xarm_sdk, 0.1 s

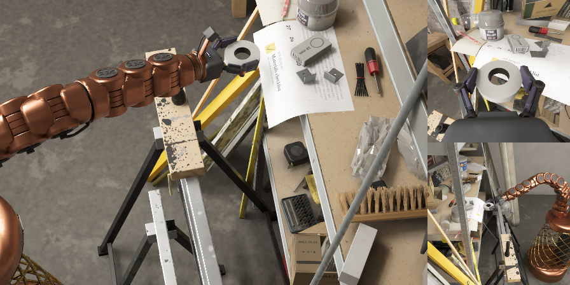R 806 308 1279, 88 41 -25, 43 -90 0, 81. Camera 627 -696 2397, 6 56 -83, 99 -12 -1
arm.set_servo_cartesian([805.9, 308.3, 1279.1, 179.3, -75.8, 26.0])
arm.set_gripper_position(716)

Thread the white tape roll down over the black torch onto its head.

arm.set_servo_cartesian([773.5, 351.0, 1258.0, 179.2, -75.3, 29.1])
arm.set_gripper_position(634)
